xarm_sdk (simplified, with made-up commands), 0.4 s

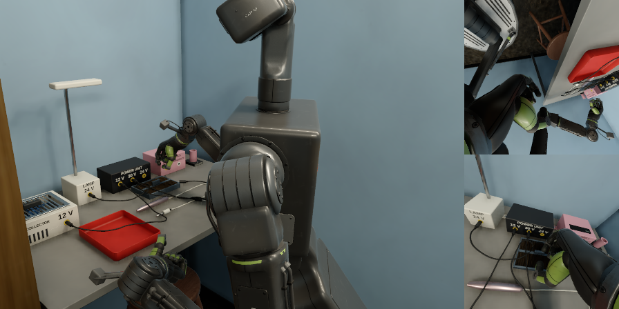R 448 -502 105, 24 25 -94, 72 -69 0, 12, tips 18 28 107, 18 66 108, 6 44 75, -10 40 66, -22 39 59. L 260 -32 98, 11 -97 19, 12 21 97, 14, tips 17 -27 106, 17 -67 107, 7 -44 74, -10 -41 66, -22 -39 59. Base. Camera -28 733 624, 16 -93 -33, -98 -18 2
right.set_servo_cartesian([448.3, -502.1, 104.6, 179.9, -20.1, 46.0])
right.set_gripper_position(105)
right.move_thumb(17.5, 27.9, 106.5)
right.move_index(17.7, 66.0, 108.1)
right.move_middle(6.5, 43.6, 74.6)
right.move_ring(-9.8, 40.2, 66.1)
right.move_little(-21.7, 39.3, 59.4)
left.set_servo_cartesian([260.0, -32.1, 98.2, 78.8, 8.0, 5.0])
left.set_gripper_position(125)
left.move_thumb(17.0, -26.6, 106.2)
left.move_index(17.4, -67.4, 107.5)
left.move_middle(6.7, -44.0, 73.6)
left.move_ring(-9.7, -40.6, 65.8)
left.move_little(-21.7, -39.2, 59.0)
base.move(0.0, 0.0, 0.0)

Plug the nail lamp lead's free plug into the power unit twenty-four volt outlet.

right.set_servo_cartesian([431.2, -500.8, 100.4, 179.7, -20.3, 63.7])
right.set_gripper_position(106)
right.move_thumb(17.5, 27.8, 106.8)
right.move_index(17.7, 66.1, 108.1)
right.move_middle(6.5, 43.6, 74.8)
right.move_ring(-9.9, 40.4, 66.6)
right.move_little(-21.3, 39.1, 59.9)
left.set_servo_cartesian([260.0, -32.1, 98.2, 78.8, 7.9, 5.0])
left.set_gripper_position(128)
left.move_thumb(17.3, -26.0, 106.3)
left.move_index(17.4, -67.5, 107.4)
left.move_middle(6.7, -44.0, 73.3)
left.move_ring(-9.8, -40.8, 65.3)
left.move_little(-21.4, -39.3, 58.6)
